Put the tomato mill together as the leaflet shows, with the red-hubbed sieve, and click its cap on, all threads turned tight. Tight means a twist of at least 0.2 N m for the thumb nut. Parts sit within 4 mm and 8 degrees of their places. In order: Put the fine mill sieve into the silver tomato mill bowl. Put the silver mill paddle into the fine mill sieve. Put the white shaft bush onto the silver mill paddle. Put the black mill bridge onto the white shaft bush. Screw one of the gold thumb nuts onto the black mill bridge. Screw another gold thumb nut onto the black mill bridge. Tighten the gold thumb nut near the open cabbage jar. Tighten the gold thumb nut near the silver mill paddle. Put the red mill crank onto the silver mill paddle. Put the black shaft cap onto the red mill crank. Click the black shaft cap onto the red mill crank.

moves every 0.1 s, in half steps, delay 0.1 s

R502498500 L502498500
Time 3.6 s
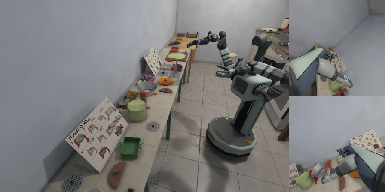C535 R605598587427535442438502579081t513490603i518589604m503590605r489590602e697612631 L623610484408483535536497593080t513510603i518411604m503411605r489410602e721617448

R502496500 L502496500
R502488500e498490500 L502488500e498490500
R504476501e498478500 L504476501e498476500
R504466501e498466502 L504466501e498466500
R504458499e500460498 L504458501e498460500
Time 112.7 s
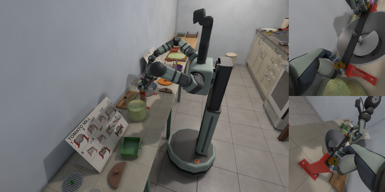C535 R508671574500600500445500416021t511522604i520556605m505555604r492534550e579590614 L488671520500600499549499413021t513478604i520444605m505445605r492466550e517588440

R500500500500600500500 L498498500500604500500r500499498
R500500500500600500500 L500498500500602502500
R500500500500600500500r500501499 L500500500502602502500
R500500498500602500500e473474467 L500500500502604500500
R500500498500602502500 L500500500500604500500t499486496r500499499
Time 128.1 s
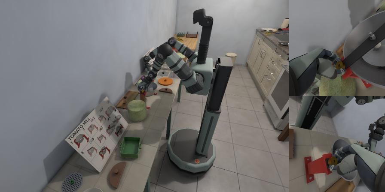C535 R508671574500600500505500400021t511522604i520556605m505555604r492534549e566586598 L488671520501600500590499457021t514478604i520444605m504445605r492466548e529569467

R502500498498606500500 L500500500500606502500t499485496i499506499m501506498
R502500498500610500500 L500500500500610500500t499484496r500499499
R502500498500612500500t504516496r499501499 L500500500500612500500t500483495
R502500498498614500500 L500500500500614502500
R502500498498614500500 L500500500500614502500i500506498
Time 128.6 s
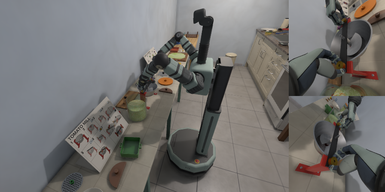C535 R509672574501600500418500442021t511522604i519556604m504555604r491535547e580577604 L488671520500600500512500401021t513478604i520444605m505445605r492464547e521578451

R502500498500612500500 L500500500500612500500
R502500498500610502500e471472436 L502500500500610500500
R502500498500606502500 L502500500500608500500
R502500498500606502500 L502500502498606500500
R502498498500606502500 L504500501498604500500
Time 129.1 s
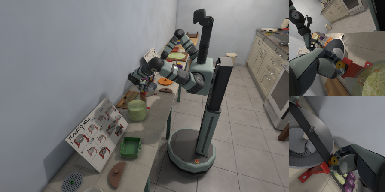C535 R509672574501600500407501537021t511523604i519557605m504555604r491536547e573570585 L488671520500600501423500436020t514477604i521444605m506445605r492464547e514588465

R502498498500608502500 L504500499498608500500t499485496i498507498m499508497
R502500500500612502500 L504500499498610500500
R502498500500614502500 L504500499498610500500
R502498500500614500500e446556442 L504500499498610500500
R502498500500594500500t502508498i500496499m500497499 L504500501500590500500t500492498i500504499m500505498
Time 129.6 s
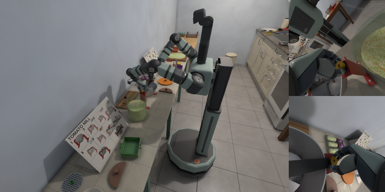C535 R509671574500600500491500600021t512523604i519557605m504555604r491536547e559577562 L488671520500600500409500540020t512477604i520444605m504445605r492464547e515598487

R502498500500550502500t500501500i500499500m500499500 L504498501500548500500t500499500i501500500m500501500
Rt500499500i500501500m500501500 Lt500501500i500499500m500499500
Lm500499500
Rt501500500i500501500m500501500 L504500499i499499500m500499500
Rt501499500i500501500m500501500 Lt500501500i500498500m500498500
Ri500502500m500502500 Lt500502500i500497500m500497500
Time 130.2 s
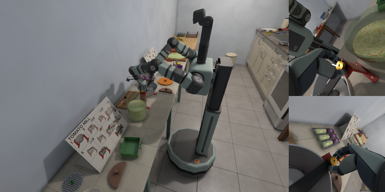C535 R509671574500600500504500600025t511521604i520559605m504557605r491536547e557580560 L488671520501600500414500551025t513480604i520442605m504443605r492464547e517598491

Rt501499500
Rt500499500i500501500 Li500499500
Ri500499500 Lr500501503
R502500500500480500500i500498500 L502498500500478500500t500501500m501499500r500502505
R502498502500436500500t500499500i500499500r500499503 L502498500500436500500r500502506
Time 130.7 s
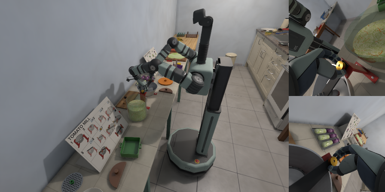C535 R509672574500600500498500600027t512519604i520559605m504559605r491536547e557579560 L488671521501600500411501546029t513481604i520440605m505440605r492465549e516598490

R502496502500402500500i500501500m501501500r500499504 L504496497500402500500r500501505
R502496500500390500500r500499504 L504496499500390500500r500500504
R502496500500388500500r501499504 L502496500500388500500
R502498500500388500500t501499500r501499504 L500498500500388500500
R500500502500390502500m500501501 L500498502500392500500e509460414
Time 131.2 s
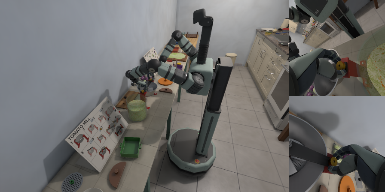C535 R509671574501600500411501545029t512518604i520560605m505560605r492534554e570569579 L488671520500600500418500443030t513482604i520440605m505439605r492466555e514590470

R500500502500396502500r500500502 L502498502500396500500
R500500502500396502500 L502498500500398500500
R500498500502392500500 L500498500502394500500
R500498500502388500500 L500498500502390502500
R500498498500386500500 L500498498500388502500
